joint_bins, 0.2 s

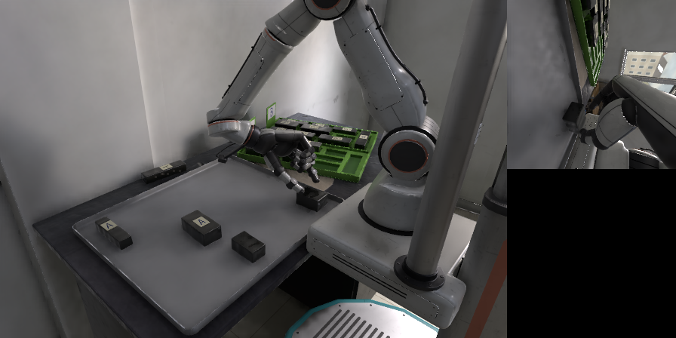R joints -19 27 118 -62 112 62, 320 3 69, -79 -7 -61, 9 -100 0, 35, tips 21 27 176, 22 106 178, 9 62 105, -14 57 94, -30 55 85. Torso joints 427. Camera -193 732 573, 62 -63 -46, -71 -70 0

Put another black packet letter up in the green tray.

127 133 128 131 122 133 81 128 127 128 128 129 128 128 128 128 128 128 128 128 128 128 128
